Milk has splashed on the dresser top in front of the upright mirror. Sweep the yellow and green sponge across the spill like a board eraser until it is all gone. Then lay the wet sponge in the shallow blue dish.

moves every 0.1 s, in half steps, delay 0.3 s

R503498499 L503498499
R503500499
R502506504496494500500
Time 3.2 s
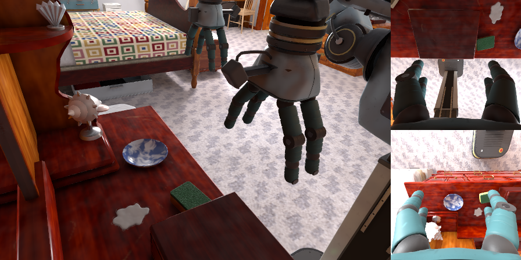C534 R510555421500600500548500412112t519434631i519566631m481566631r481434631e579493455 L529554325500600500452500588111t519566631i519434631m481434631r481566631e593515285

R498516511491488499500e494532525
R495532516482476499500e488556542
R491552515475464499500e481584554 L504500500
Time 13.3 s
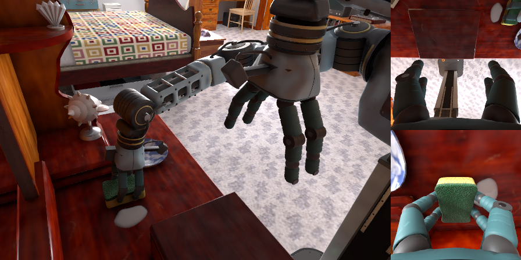C534 R464623364484598493541500409049t519468632i519533631m481533632r481467632e532555416 L529554325500600500452500588111t519566631i519434631m481434631r481566631e593515285

R543502414
R545502410
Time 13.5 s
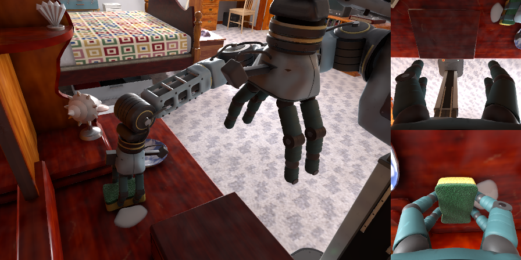C534 R465624362484598493541500409049t519468632i519533631m481533632r481467632e532556414 L529553325500600500452500588111t519566631i519434631m481434631r481566631e593514285

R545502422
R545500438
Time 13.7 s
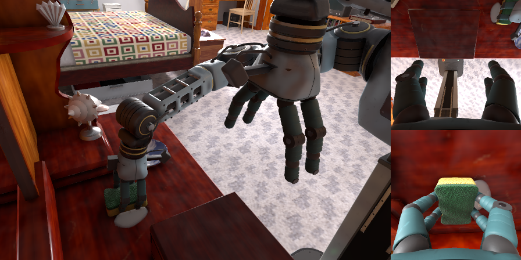C534 R468625357484598493541500409049t519468632i519533631m481533632r481467632e532557411 L530553325500600500452500588111t519566631i519434631m481434631r481566631e593515285

R538500469
R528500501
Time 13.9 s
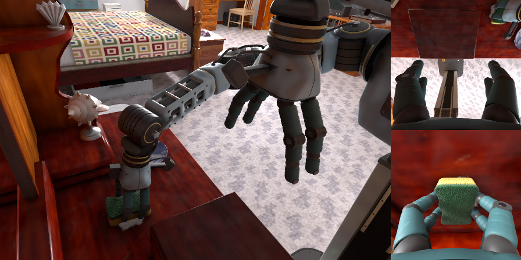C534 R470625351484598493541500409049t519468632i519533631m481533632r481467632e532557409 L530553325500600500452500588111t519566631i519434631m481434631r481566631e593515285

R508500537
R489500564
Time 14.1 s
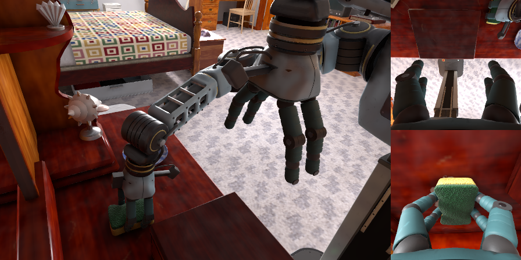C534 R474625345484598493541500409049t519468632i519533631m481533632r481467632e532557407 L530554325500600500452500588111t519566631i519434631m481434631r481566631e593515285

R473500582
R466500587
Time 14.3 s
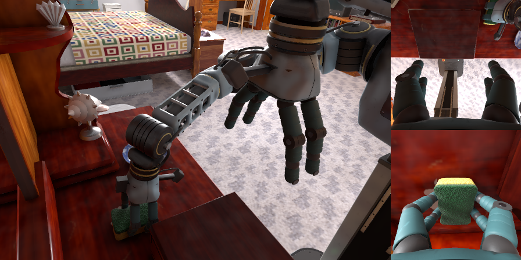C534 R475625345483598493541500409049t519468632i519533631m481533632r481467632e532557409 L529554325500600500452500588111t519566631i519434631m481434631r481566631e593515285

R467496581
R474486569
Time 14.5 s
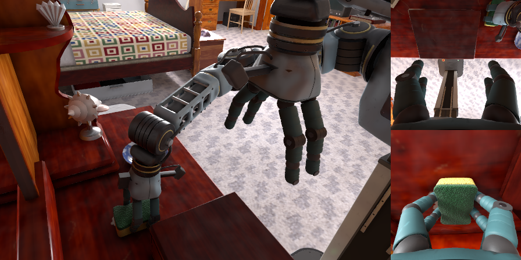C534 R474625350484598493541500409049t519468632i519533631m481533632r481467632e532557413 L530553325500600500452500588111t519566631i519434631m481434631r481566631e593515285

R485462556
R496436549
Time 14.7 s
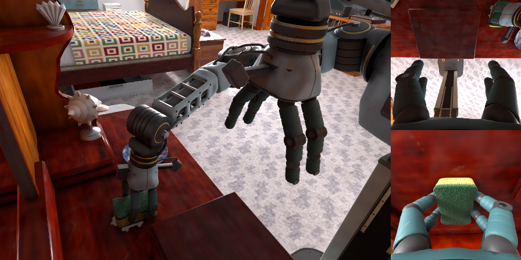C534 R472625356484598492541500409049t519469632i519534631m481533632r481467632e532557417 L530553325500600500452500588111t519566631i519434631m481434631r481566631e593515285

R510424557
R522428575
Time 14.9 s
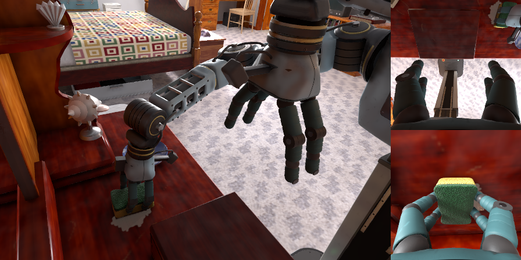C534 R470624360484598492541500409049t519468632i519534631m481533632r481467632e533557418 L529554325500600500452500588111t519566631i519434631m481434631r481566631e593515285

R526440600
R525450621
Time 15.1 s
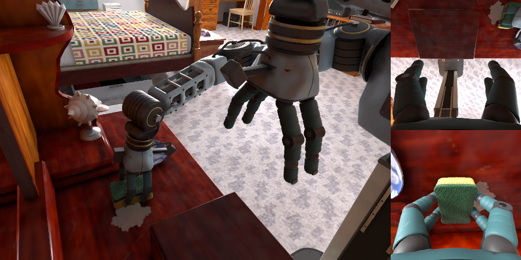C534 R469619365484598492541500409049t519468632i519534631m481533632r481467632e533554424 L529554325500600500452500588111t519566631i519434631m481434631r481566631e593515285

R516464636
R505478641
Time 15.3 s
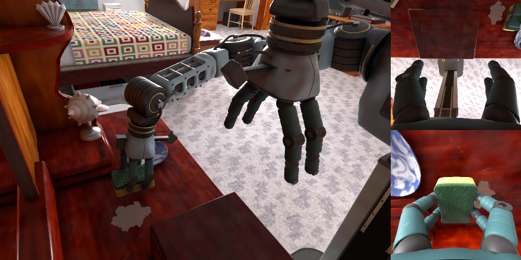C534 R471614371484598493541500409049t519468632i519534631m481533632r481467632e535552431 L529553325500600500452500588111t519566631i519434631m481434631r481566631e593515285

R498492630
R494508609
